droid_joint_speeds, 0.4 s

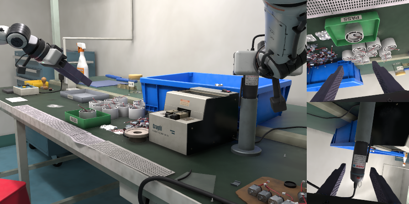R joints 91 47 -117 77 -125 -21 -142, 712 -178 227, 73 66 -17, -67 74 0, 64. L joints -5 76 -5 121 37 -46 47, 534 400 157, 80 0 -60, 0 100 0, 75. Torso joints 331. Camera 18 -603 292, 64 75 -19, 76 -65 0

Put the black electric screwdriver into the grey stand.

[0.21, 0.41, -0.14, 0.41, -0.15, 0.01, 0.06, 0.50, 0.00, 0.00, 0.00, 0.00, 0.00, 0.00, 0.00, 0.41, 0.000]
